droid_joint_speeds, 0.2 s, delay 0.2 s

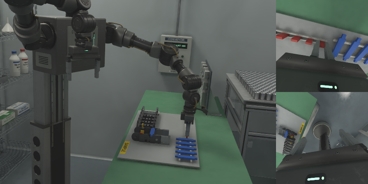R joints 131 41 -110 135 -74 27 -158, 390 -260 408, 0 0 -100, -33 -94 0, 110. L joints 77 26 -113 55 -60 5 -30, 604 331 42, 0 0 -100, 45 -89 0, 17. Torso joints 931. Base. Camera 1267 -1162 687, -54 80 -26, 82 57 6

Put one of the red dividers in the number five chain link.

[0.00, 0.00, 0.00, -0.01, 0.00, 0.00, 0.00, 0.00, 0.28, 0.28, 0.17, 0.71, -0.31, -0.17, 0.32, 1.00, -0.001, 0.000, 0.000, 0.00]
